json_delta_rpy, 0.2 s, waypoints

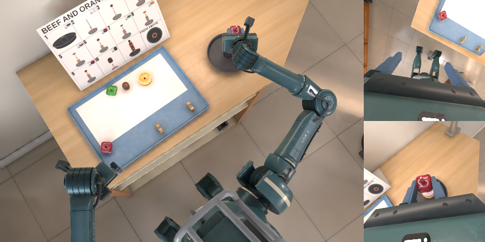R 470 -548 1041, 52 -53 -67, -71 -71 1, 34. L 399 120 1166, 0 0 -100, 0 -100 0, 110. Base. Camera 210 3 2153, 15 -17 -97, -73 -69 0

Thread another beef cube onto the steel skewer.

{"right": {"position": {"x": 0.2, "y": -0.1, "z": -40.4}, "rotation": {"roll": 0.6, "pitch": 0.2, "yaw": 0.0}, "grip": 0.28}, "left": {"position": {"x": 0.0, "y": -0.1, "z": 0.0}}, "base": {"forward": -0.2, "left": 0.0, "turn_left": 0.0}}
